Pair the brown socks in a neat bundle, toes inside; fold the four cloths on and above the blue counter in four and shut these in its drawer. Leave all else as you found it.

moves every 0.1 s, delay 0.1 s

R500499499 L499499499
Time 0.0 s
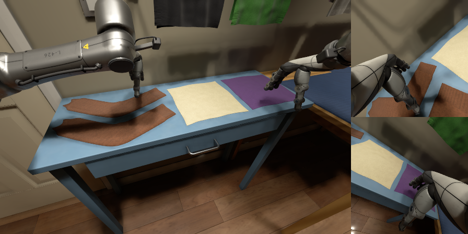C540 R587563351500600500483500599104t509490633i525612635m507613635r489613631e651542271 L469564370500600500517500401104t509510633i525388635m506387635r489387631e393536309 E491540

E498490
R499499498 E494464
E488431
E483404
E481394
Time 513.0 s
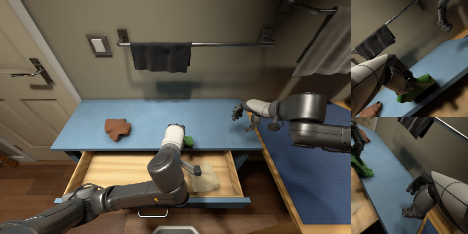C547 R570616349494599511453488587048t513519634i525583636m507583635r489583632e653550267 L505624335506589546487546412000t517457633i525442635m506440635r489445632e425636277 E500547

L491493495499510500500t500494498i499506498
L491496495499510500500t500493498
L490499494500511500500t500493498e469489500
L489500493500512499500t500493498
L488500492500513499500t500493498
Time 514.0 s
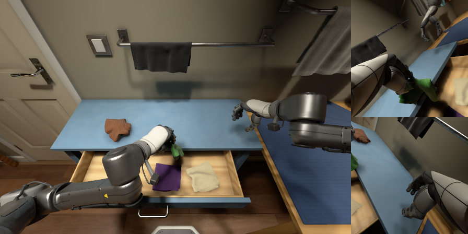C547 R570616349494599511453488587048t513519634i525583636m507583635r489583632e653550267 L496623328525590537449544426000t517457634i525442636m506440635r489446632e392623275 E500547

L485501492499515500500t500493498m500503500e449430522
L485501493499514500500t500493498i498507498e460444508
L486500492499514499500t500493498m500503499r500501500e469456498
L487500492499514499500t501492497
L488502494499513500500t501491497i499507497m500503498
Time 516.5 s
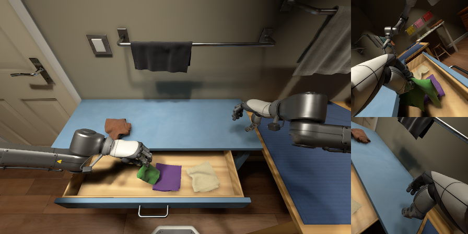C547 R570615349494599511453488587048t513519634i525583636m507583635r489583632e653549267 L472640316544590501410544499000t517457634i526443636m507442636r489448632e361562285 E500547

Lt501491497
Lt501491497
L501499499t501491497
Lt501491497
Lt501491497
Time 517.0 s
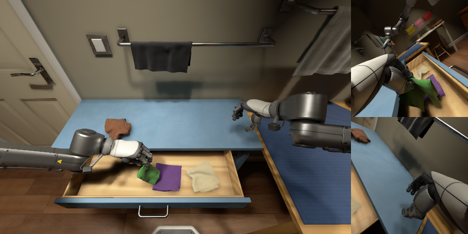C547 R570615349494599511453488587048t513519634i525583636m507583635r489583632e653549267 L472640316544590501410544499000t517457634i526443636m507442636r489448632e361562285 E500547

Lt501491497
Lt501491497
Lt501491497
Lt501491497
Lt501491497
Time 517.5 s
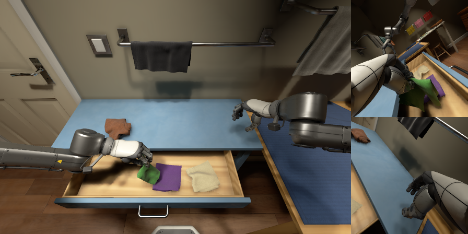C547 R570615349494599511453488587048t513519634i525583636m507583635r489583632e653549267 L472640316544590501410544499000t517457634i526443636m507442636r489448632e361562285 E500547

Lt501491497
Lt501491497
Lt501491497
Lt501491497
Lt501491497
Lt501491497
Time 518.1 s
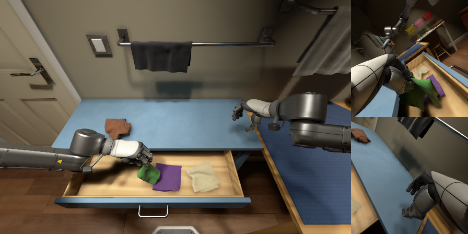C547 R570615349494599511453488587048t513519634i525583636m507583635r489583632e653549267 L472640316544590501410544499000t517457634i526443636m507442636r489448632e361562285 E500547

Lt501491497
L499501499t501491497
L497503499t501491497
L495505499t501491497
L493506499t501491497
L492507499t501491497
L491509499t501491497
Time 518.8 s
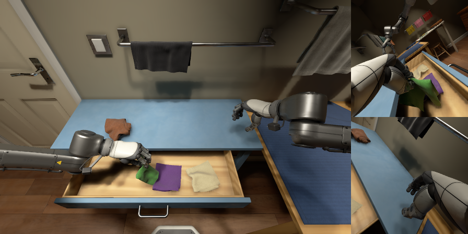C547 R570615349494599511453488587048t513519634i525583636m507583635r489583632e653549267 L470642316544590501410544499000t517457634i526443636m507442636r489448632e360563284 E500547

L490510499t501491497
L491509499t501491497
L491509499t501491497
L491509499t501491497
L491509499500500501500t501491497
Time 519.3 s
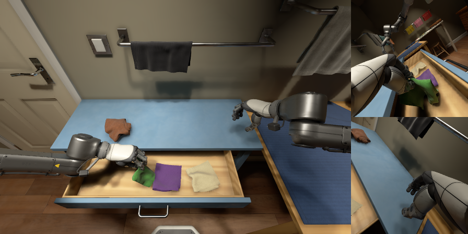C547 R570615349494599511453488587048t513519634i525583636m507583635r489583632e653549267 L466647316544590501410544499000t517457634i526443636m507442636r489448632e359565281 E500547

L491510499500500502500t501491497
L491511499500500503500t501491497
L491510499t501491497
L490510499500500502500t501491497
L490510499500500503500t501491497
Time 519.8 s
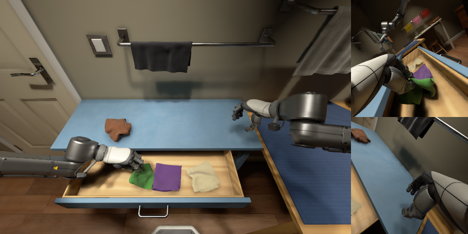C547 R570615349494599511453488587048t513519634i525583636m507583635r489583632e653549267 L461653316541591501409541499000t517457634i526443636m507442636r489448632e359566280 E500547

L492509499500500503500t501491497
L493508499500500503500t501491497
L494507499t501491497
L495505499500500502500t501491497
L497503499t501491497
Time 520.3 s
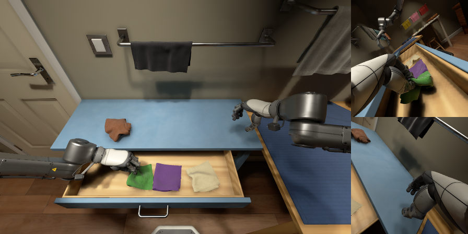C547 R570615349494599511453488587048t513519634i525583636m507583635r489583632e653549267 L456658316537593501407537499000t517457634i526443636m507442636r489448632e359566280 E500547

Lt501491497
Lt501491497
Lt501491497
Lt501491497
L499500499t501491497
L498502499500500501500t501491497
L497504499500500502500t501491497
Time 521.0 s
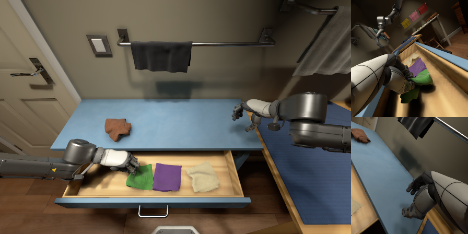C547 R570615349494599511453488587048t513519634i525583636m507583635r489583632e653549267 L455659316536593500407536499000t517457634i526443636m507442636r489448632e359566281 E500547

L497506500500500502500t501491497
L496507500500500502500t501491497
L495508499500500502500t501491497
L495508499500500503500t501491497
L495508499500500503500t501491497
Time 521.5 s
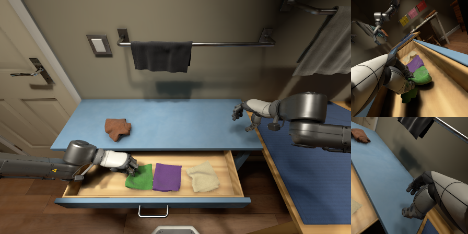C547 R570615349494599511453488587048t513519634i525583636m507583635r489583632e653549267 L453663316532595500405532499000t517457634i526443636m507442636r489448632e360567281 E500547

L494508499501500503500t501491497
L494509499501500503500t501491497
L495508499500500502500t501491497
L496507499500500502500t501491497
L497506499500500502500t501491497
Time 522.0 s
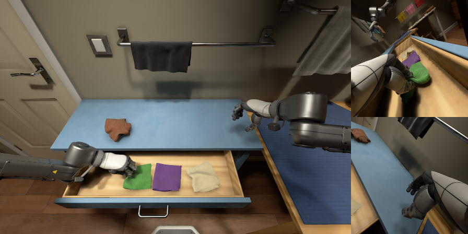C547 R570615349494599511453488587048t513519634i525583636m507583635r489583632e653549267 L450668316528596500404528499000t517457634i526443636m507442636r489448632e360568282 E500547

L497505500t501491497
L498502500500500501500t501491497
L499501499t501491497
Lt501491497
Lt501491497
Lt501491497
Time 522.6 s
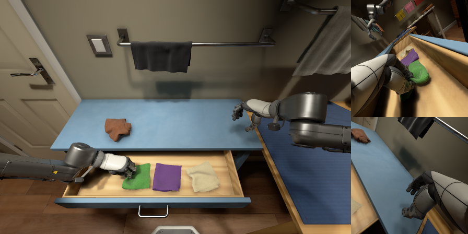C547 R570615349494599511453488587048t513519634i525583636m507583635r489583632e653549267 L449669316526597501403526499000t517457634i526443636m507441636r489448632e360568283 E500547

Lt501492498i498506498
Lt500495499i499503499m500502499r500497500
Lt500502500i499497499m500497499r500492500
L499499499500500501500m500499499
Lt499504500i500496499m500498500r500493500
Lr500497500
L499499499500500501500t499504500i500496500m500496500r500495500
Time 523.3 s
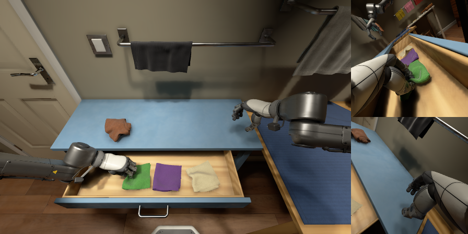C547 R570615349494599511453488587048t513519634i525583636m507583635r489583632e653549267 L449669315525597500403525499005t517460634i525439635m507439635r489439631e361568283 E500547

Lt500501500i500499500m500498500r500498500
L499499500500500501500t499504500i500497500m500496500r500496500
L498499500500500501500t500502500m500499500r500499500
L497499499500500502500t499504500i500496500m500496500r500496500
L496499499500500502500t500502500m500498500r500498500
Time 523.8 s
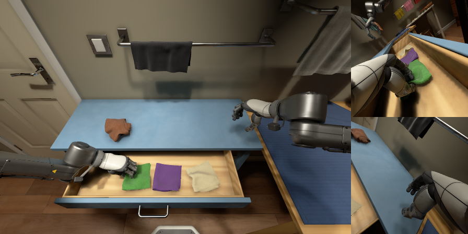C547 R570615349494599511453488587048t513519634i525583636m507583635r489583632e653549267 L448669316523597500403523499013t516464634i525435635m507435635r489435631e361567283 E500547

L496499499500500502500t499504500i500496500m500496500r500496500
L495499499500500502500t500502500
L495499499500500503500t499504500i500497500m500496500r500496500
L496499499500500503500t500502500
L496499499500500503500t499504500i500497500m500496500r500496500
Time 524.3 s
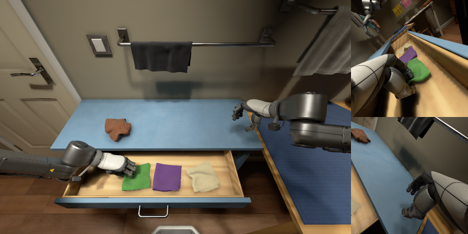C547 R570615349494599511453488587048t513519634i525583636m507583635r489583632e653549267 L445669316519598500402519498023t515469634i525430635m507430635r489429631e361564284 E500547

L497499499500500503500
L498497500500500503500t499504500i500496500m500497500r500497500
L499496499500500502500t500502500
L500494499500500503500t499503500i500496500m500497500r500497500
L500492499500500503500t500501500i500499500m500498500r500498500
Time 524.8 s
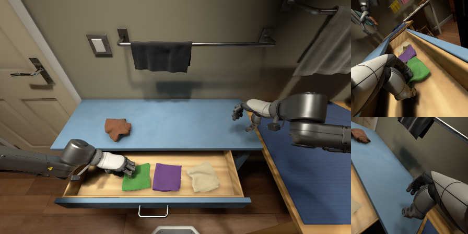C547 R570615349494599511453488587048t513519634i525583636m507583635r489583632e653549267 L444668315514599500401514498032t515473634i525425635m507425635r489425631e361561286 E500547

L500489500500500503500t499504500i500497500m500496500r500496500
L500487499t500501500i500499500m500499500r500499500
L500485499500500502500t499504500i500496500m500497500r500497500
L500485499500501502500t500501500i500499500m500499500r500499500
L500484500500500502500t499504500i500497500m500496500r500496500
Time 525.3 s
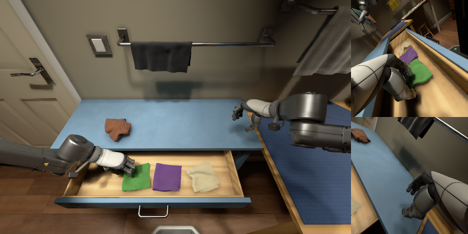C547 R570615349494599511453488587048t513519634i525583636m507583635r489583632e653549267 L444662315510600500400510498040t514477634i525421635m507421635r489421632e362554288 E500547

L502482500500499501500t500501500i500500501m500499500r500499500
L503478501500498500500t499504500i500497500m500497500r500497500
L504475502499497500500t500501500i500499500m499500500r500500499
L505473503499495501500t499503500i500496500m500497500r500497500
L506471503500494501500t500501500i500499500m500499500r500499500
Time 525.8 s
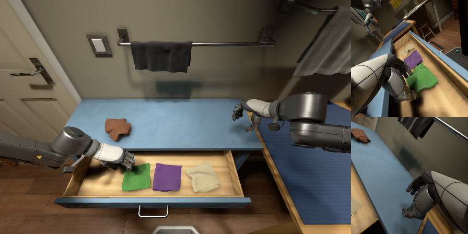C547 R570615349494599511453488587048t513519634i525583636m507583635r489583632e654549267 L445651316508600500400508495046t514480634i525418635m506418635r489418631e362544288 E500547

L507470504500494500500t499503500i500497500m500497500r500496500
L508470504500494500500t500501500i499500500m500500501r500499500
L507472504500494500500t500503500i500497500m500497500r500497500
L507473504500494500500t500500499i500500501m500500499r500501500
L506477503500495500500t500502500i500498500m500497500r500498500
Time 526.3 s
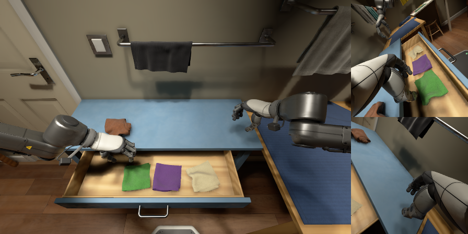C547 R570615349494599511453488587048t513519634i525583636m507583635r489583632e653549267 L449636319507600501402507484052t513483634i525415635m507415635r489414631e363531287 E500547

L505481502500496501500m500498500
L503488501500497500500
L501494500i500499500
hold
hold
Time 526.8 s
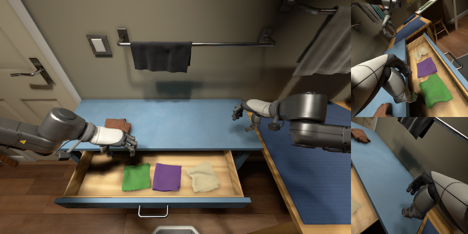C547 R570615349494599511453488587048t513519634i525583636m507583635r489583632e653549267 L450629320507600501403507478055t513485634i525414635m507413635r489413631e364525286 E500547

R499499499 L500499500
R497495501501501500500 L503497502501498500500
R494491502501502500500 L505495504501495499500i500501500m500501500
R491487504502503501500 L508492506501492497500
R488484505502503501500 L509490508502491496500t500499500r500501500
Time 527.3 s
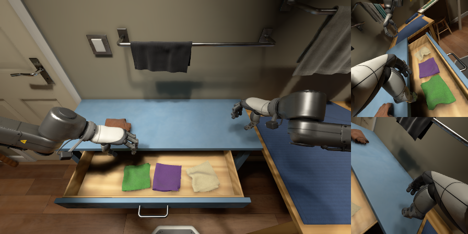C547 R569613350494599512454487588048t513519634i525583636m507583635r489583632e653550268 L452628322508600503404508473055t513485634i525414635m507414635r489413631e364525286 E500547

R486481506503504501500 L510488509502489496500
R485480506503504501500 L511486511502488496500
R485479507503505502500 L512484512502487496500m500501500
R484477508504505502500 L512483512502487496500t500499500i500501500r500501500
R483477508504504501500 L511482513503487497500
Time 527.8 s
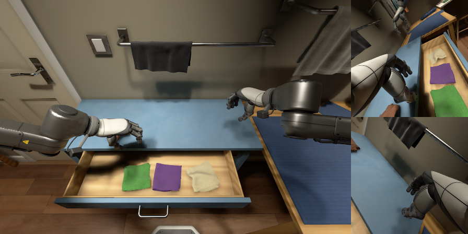C547 R561603354492598517462481591048t513519634i525583636m507583635r489583632e651552274 L458621328514599508413516454054t513484634i525414635m507414635r489414631e362529284 E500547

R483477507504504501500e491501520 L510482512502487497500
R484477507504504501500 L508482512501488497500
R485478507504504501500 L507482512501488498500
R485480506504504502500 L505481511501489499500
R486480505504503502500 L504480510500490500500t500499500i500501500m500501500r500501500
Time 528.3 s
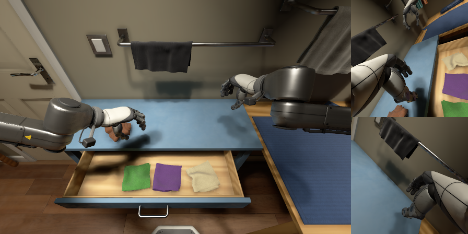C547 R553591359492597525469474592048t513519634i525583636m507583635r489583632e646553284 L463612335516598513426520436052t513483634i525415635m507415635r489415631e362529285 E500547

R487480505504503501500 L503479510500490500500t500496500i500502500
R487480505504503501500 L503478510500489500500t500499500i500501500
R486481505505503501500 L503477511500489500500
R486480505505503501500 L503476510500489500500e510480506
R486480505505503501500 L502475510500490501500
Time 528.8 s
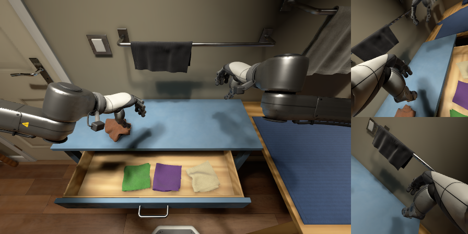C547 R545581362491594533475466591048t513519634i525583636m507583635r489583632e641554293 L464601342513598515440520423050t513482634i525416635m506416635r489415631e365522287 E500547

R486480504505503501500 L502474511500490501500
R487480504505503501500 L502474510500490501500e513474504
R487481505505503501500 L502473510500491501500m500501500r500501500e515472503
R487482505504503501500 L502473510500491501500t500499500e514474501
R487482504504502501500 L502474511499492501500
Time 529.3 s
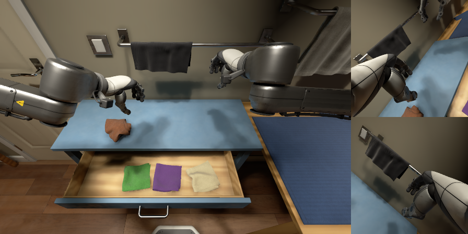C547 R538572366491591541481458589048t513519634i525583636m507583635r489583632e634554302 L465587348509598516454519413050t513482634i525416635m506416635r489416631e371509288 E500547

R487482504505502501500 L501474511499493501500
R487483504505501501500e485495515 L501474511500493501500
R487485504504501500500 L501474510500493501500
R487484504504501500500 L501474510499494501500
R487484504504501501500 L500473511499494501500
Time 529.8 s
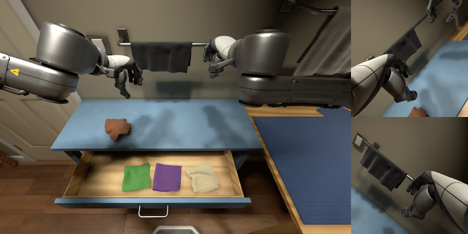C547 R531563369492588548484452586048t513519634i525583636m507583635r489583632e627551309 L465574354506599515466516407049t513481634i525416635m506417635r489416631e377498287 E500547

R487484504504501501500 L500473511498494501500
R487485504503501501500 L500472510498495502500e516476495
R487485504503501501500 L500472510497495502500e517476495
R488486504504501500500 L500473510497495501500e517479496
R488487504504501500500 L500474511497496501500
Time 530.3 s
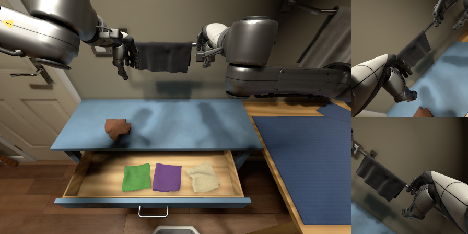C547 R524555372491584553487446583048t513519634i525583636m507583635r489583632e619549316 L465560360503599511475511404049t513481634i525416635m506417635r489416631e384486284 E500547

R488487504503501501500 L500475511497496501500
R489488504503500501500 L500477511497496501500
R490490504503500500500 L500479512497497501500
R492491504503500500500 L500482513497498501500
R492492505 L500484513497499501500
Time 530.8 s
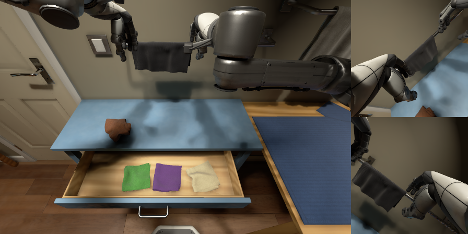C547 R519549375492581558488442580048t513519634i525583636m507583635r489583632e612547320 L465548367501600504482505402049t513481634i525416635m506417635r489416631e391478282 E500547

R492493505502500501500 L501486514497499501500e517493508
R493493505 L501487515497498501500
R494494505502500500500e495497504 L500487516497499502500
R494494505502500500500e494497503 L500487517497499502500
R494494505502500501500e495499503 L500489518497499501500
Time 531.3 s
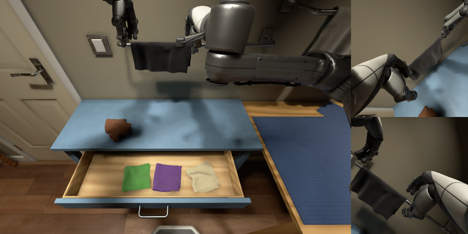C547 R515546378491579560488439579048t513519634i525583636m507583635r489583632e608546323 L464542375499600498483498401049t513481634i525416635m506417635r489416631e398475285 E500547

R495495506 L500491518497499501500
R496496506502500500500 L500491518497499501500
R497497506 L500494517498499500500
R497497505 L500496517498499499500
R497498506501500500500 L500498518498499499500e513506517
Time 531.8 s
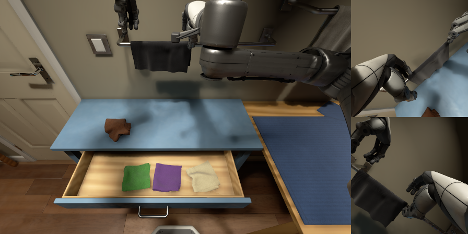C547 R512544382491578562488437577048t513519634i525583636m507583635r489583632e605545324 L464537385499600492485492401049t513481634i525416635m506417635r489416631e405476292 E500547

R497499507501500499500 L500500520498499498500e514507518
R499501508501500499500 L500503521498499498500
R499501508501500498500 L500505521498499497500
R499501508501500498500 L499505520498499497500
R498500507501500498500 L499504518498499497500
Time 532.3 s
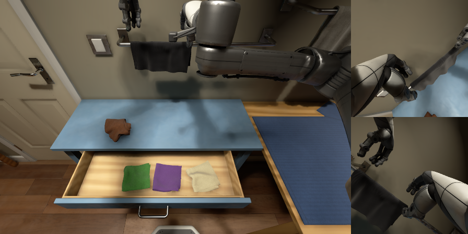C547 R511544387493577563487437576048t513519634i525583636m507583635r489583632e604545325 L464539396503599487486487402049t513481634i525416635m506417635r489416631e410481300 E500547

R499500505 L500504514499499497500
R499500503501500499500 L500503510500499498500
R500500501 L500501504
L500500500500500499500
hold
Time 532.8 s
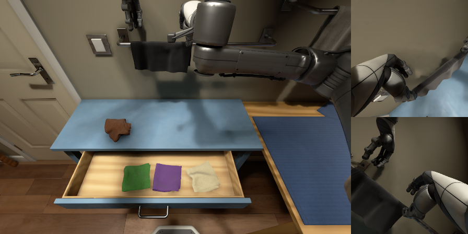C547 R511545389494577564486436576048t513519634i525583636m507583635r489583632e603545325 L464541402506599485487486402049t513481634i525416635m506417635r489416631e413485306 E500547

hold
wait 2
R501499499
hold
R501499498
hold
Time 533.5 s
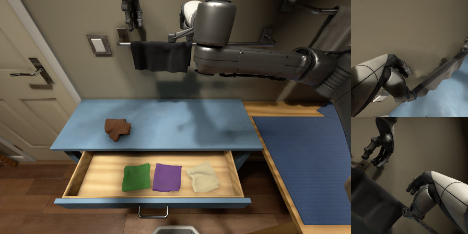C547 R511545389494577564486436576048t513519634i525583636m507583635r489583632e603546325 L464541402507599485487486402049t513481634i525416635m506417635r489416631e413486306 E500547

hold
hold
R500501501 L500501498t500498500i500501500r500501500
R500503502t500501500i500499500m500499500r500499500 L500504498t500493499i500504500m500502500
R500505504 L500507498t500499500i500501500m500500501r500501500
R500506505 L500509497t500496500i500503500m500502500r500501500
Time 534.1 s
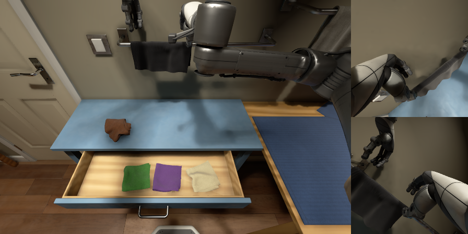C547 R511546390494577564486436576047t513519634i525582636m507582635r489583632e603546325 L464542402507599485487486402045t514479634i525418635m506417635r489417631e412486306 E500547

R500508506t500501500i500499500 L500510497t500502500i501500500r500501500e502502503
R500509506t500501500i500499500m500499500r500499500 L500511497t500501500i500501500r500502500
R501509506t500505500i500497500 L501511496
R501509506t500501500i500499500m500499500r500499500 L500512496m500501500
R500508507m500499500e499503501 L500512497
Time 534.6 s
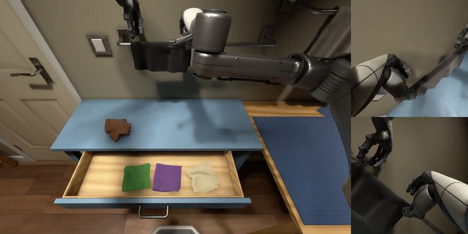C547 R511550394494577564486436576043t514521634i525580636m507581635r489582632e603550325 L465548401507599485487486402043t514479634i525420635m506419635r489419631e412486306 E500547

R500508507t500499500i500499500m500499500r500499500 L500512497t500499500i500501500m500501500r500501500e501505504
R500507506i500499500m500499500 L500510497t500497500i500502500
R500507505t500501500m500499500r500498500 L500508497t500493499i500504499m500501499r500501500
R500507504m500499500 L500509497t500499500i500501500m500501500r500501500
R500505504t500502500i500499500m500499500 L500507498t500496500i500503500m500502500r500501500
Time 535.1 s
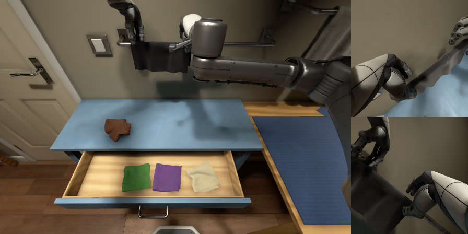C547 R511555398494577564486436576041t514522634i525579636m507580635r489580632e602551325 L464554400507599485487486402038t514476634i525422635m506420635r489420631e411487307 E500547

R500503502t500504500i500497500m500499500 L500505498t500503501i500499501m500501501r500501500
R500501501t500501500i500499500 Li500499500
L500500498
Ri500501500 Lt500501500
Rt500502500i500498500m500498500r500497500 Lt500498500i500502500m500502500r500502500
